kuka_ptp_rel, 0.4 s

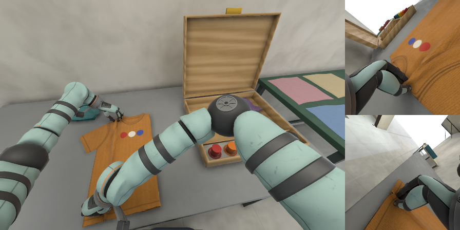R joints 105 4 -97 101 75 -37 40, 243 217 14, 0 1 -100, -20 98 1, 8, tips 12 27 105, 18 48 106, 3 49 105. L joints 61 43 -23 50 118 -102 -44, 620 291 14, 0 0 -100, -20 98 0, 10, tips 13 -27 105, 18 -49 106, 3 -51 105. Torso joints 190. Base. Head 0 35. Camera 182 1 509, 69 0 -72, 0 -100 0

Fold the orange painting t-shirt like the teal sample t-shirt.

R: PTP_REL {A1 -0.14, A2 0.67, A3 -0.06, A4 0.78, A5 -0.38, A6 -0.08, A7 0.24}
R: GRIP(0.0)
R: SET_thumb({thumb_x -0.2, thumb_y 6.2, thumb_z -0.2})
R: SET_index({index_x 0.1, index_y -5.2, index_z -1.4})
R: SET_middle({middle_x 0.0, middle_y -6.3, middle_z -0.2})
L: PTP_REL {A1 0.12, A2 -0.32, A3 -0.12, A4 0.05, A5 -0.29, A6 0.25, A7 0.18}
L: GRIP(0.2)
L: SET_thumb({thumb_x 0.1, thumb_y -6.0, thumb_z -0.3})
L: SET_index({index_x 0.1, index_y 7.1, index_z -1.6})
L: SET_middle({middle_x 0.0, middle_y 6.0, middle_z 0.2})
